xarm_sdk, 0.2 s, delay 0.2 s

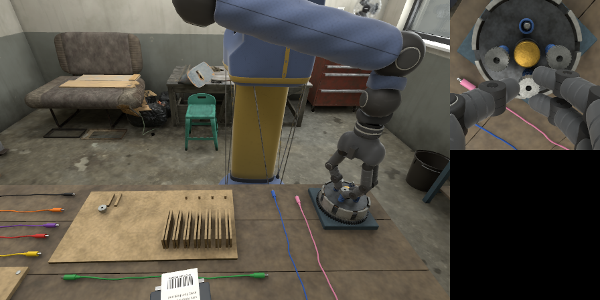R 730 148 117, 1 0 -100, 78 62 1, 11, tips 0 -17 176, 15 17 178, -15 15 177. Base. Camera 1228 -191 579, -82 -1 -57, -2 100 1
arm.set_servo_cartesian([729.6, 148.3, 116.7, 179.6, 0.2, 128.4])
arm.set_gripper_position(60)
arm.move_thumb(0.0, -17.0, 175.7)
arm.move_index(15.2, 17.0, 177.8)
arm.move_middle(-15.2, 15.3, 177.2)
base.move(0.0, 0.0, 0.0)

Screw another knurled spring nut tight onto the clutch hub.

arm.set_servo_cartesian([729.5, 148.7, 116.1, 179.7, 0.6, 119.9])
arm.set_gripper_position(0)
arm.move_thumb(0.0, -11.5, 173.6)
arm.move_index(15.2, 12.5, 176.1)
arm.move_middle(-15.2, 8.0, 174.5)
base.move(0.0, -0.1, 0.0)
